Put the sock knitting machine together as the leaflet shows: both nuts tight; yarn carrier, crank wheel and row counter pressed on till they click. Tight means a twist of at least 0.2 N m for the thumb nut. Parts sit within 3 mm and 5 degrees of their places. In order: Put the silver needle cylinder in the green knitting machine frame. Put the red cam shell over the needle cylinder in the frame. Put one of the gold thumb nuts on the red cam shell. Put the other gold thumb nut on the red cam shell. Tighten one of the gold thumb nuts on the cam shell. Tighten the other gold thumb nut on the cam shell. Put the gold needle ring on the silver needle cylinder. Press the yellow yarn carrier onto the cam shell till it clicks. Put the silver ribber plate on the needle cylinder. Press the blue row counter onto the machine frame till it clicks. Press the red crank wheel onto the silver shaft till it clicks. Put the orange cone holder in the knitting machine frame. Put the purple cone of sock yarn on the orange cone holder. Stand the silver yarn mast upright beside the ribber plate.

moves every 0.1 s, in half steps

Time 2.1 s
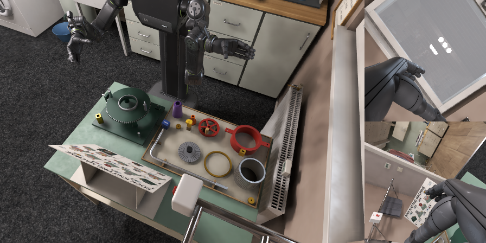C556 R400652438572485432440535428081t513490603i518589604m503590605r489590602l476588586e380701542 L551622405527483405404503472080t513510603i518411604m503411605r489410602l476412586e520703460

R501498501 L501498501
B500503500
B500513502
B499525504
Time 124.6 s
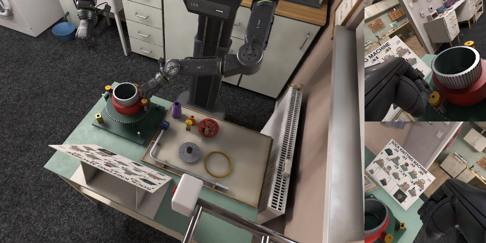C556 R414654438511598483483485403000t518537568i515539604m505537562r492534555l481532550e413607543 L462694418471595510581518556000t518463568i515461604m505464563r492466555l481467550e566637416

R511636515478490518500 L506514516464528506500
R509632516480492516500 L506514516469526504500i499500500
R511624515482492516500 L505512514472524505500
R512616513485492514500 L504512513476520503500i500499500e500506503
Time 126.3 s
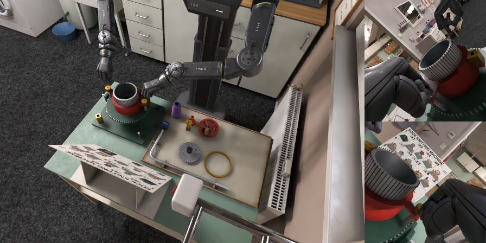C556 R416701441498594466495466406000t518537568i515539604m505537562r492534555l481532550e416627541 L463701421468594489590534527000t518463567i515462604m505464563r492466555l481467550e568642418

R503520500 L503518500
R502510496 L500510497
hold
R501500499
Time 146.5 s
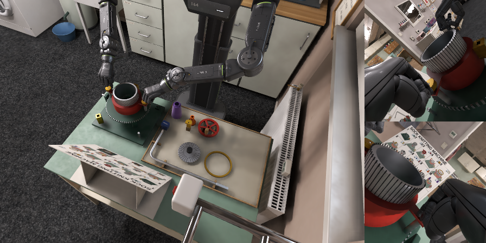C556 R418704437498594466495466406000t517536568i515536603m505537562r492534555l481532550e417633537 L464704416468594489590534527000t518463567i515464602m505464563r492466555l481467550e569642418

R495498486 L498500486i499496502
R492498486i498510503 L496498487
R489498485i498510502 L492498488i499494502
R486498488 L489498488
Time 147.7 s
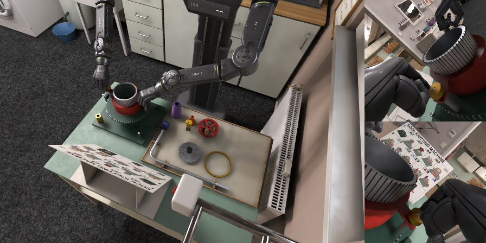C556 R413705433498594466495466406000t518537568i514543606m505537562r492534555l481532550e416632533 L460704412468594490590534527000t518463567i514455606m505464563r492466555l481467550e564641419

R492498512i500499499 L492498512i500503499
R497498514i500499499 L495498513i501505499
R498498515 L498498513i501505499
R502498517i500498499 L501498516
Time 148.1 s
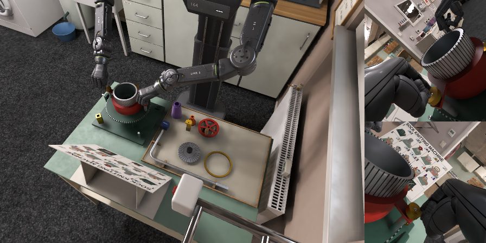C556 R411705434498594466495466406000t518537568i514543605m505537562r492534555l481532550e416631534 L458704414468594489590534527000t518463567i514457606m505464563r492466555l481467550e562641419

R503498519 L502498517i501504499
R506498519 L505498520
R509498519 L509498519i500505499
R513498518 L512498516i500505498
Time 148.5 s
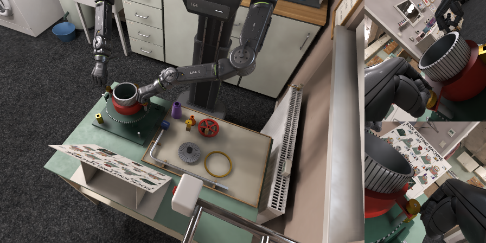C556 R410705437498594466495466406000t518537568i514543605m505537562r492534555l481532550e416631536 L457704417468594489590534527000t518463567i514457606m505464563r492466555l481467550e563642420

R519498515 L515498513
R522498512 L518498511i501505499
R524498508 L518498508i501506498
R527498505 L521498505i501506498
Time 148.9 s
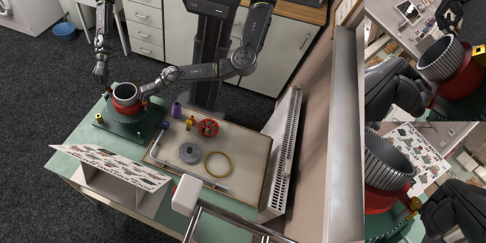C556 R411705439498594466494466406000t518537568i514541605m505537562r492534555l481532550e417631539 L459704419468594489590534527000t518463567i514457605m505464563r492466555l481467550e565643420

R531498501i500500499 L523498501i501507498
R534498499i500501500 L524498497
R533498494i500502500 L523498492i500504499
R532498490i499506501 L522498488
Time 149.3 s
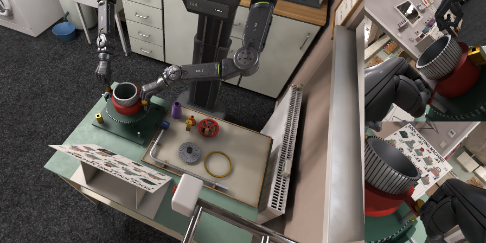C556 R415705440498594466495466406000t517537568i515536603m505537562r492534555l481532550e417632539 L462704420468594490590534527000t518463567i515463604m505464563r492466555l481467550e567644419

R519498488i499508502 L516500485i500503499e505490493
R512500486 L511500485i500503499
R508500485i498510503 L508500488i500501500
R505498485i498511503 L508500488i500499500
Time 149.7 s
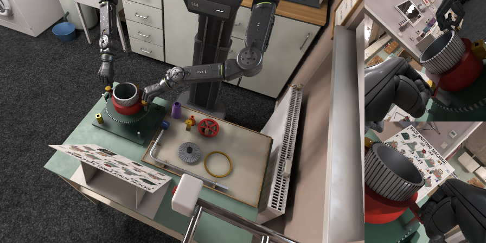C556 R417705438498594466495466406000t517536568i515535603m505537562r492534555l481532550e418633538 L464704417468594489590534527000t518463568i515465603m505464563r492466555l481467550e568642418

R504498483 L505500487
R502498482i498513503 L502500485i500498501
R498498480i497515504 L499500484i499497501
R497498479i497517504 L496500484
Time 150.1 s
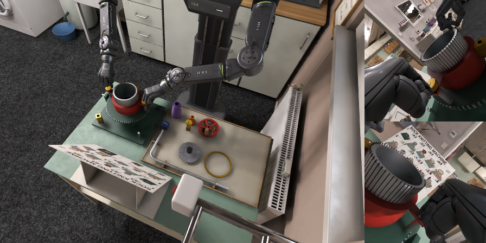C556 R418705437498594466495466406000t517536568i516533602m505537562r492534555l481532550e417633537 L464703416468594489590534527000t518464568i516465603m505464563r492466555l481467550e569642418

R492498477i497518505 L494500484
R488498478i496521505 L491500484i499495502
R500502497500500500500i496523506 L500502497i499494502
Ri496524507 Li498493503
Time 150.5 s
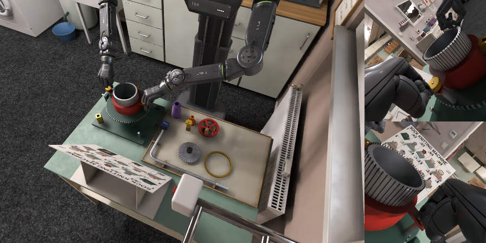C556 R418705435498594466495466406000t517535568i516530600m505537562r492534555l481532550e417633535 L464703414468594489590534527000t518464568i515465603m505464563r492466555l481467550e568641418

Li498492503
Ri497520505 Li498493502
Ri498514502 Li498490503
Ri498510501
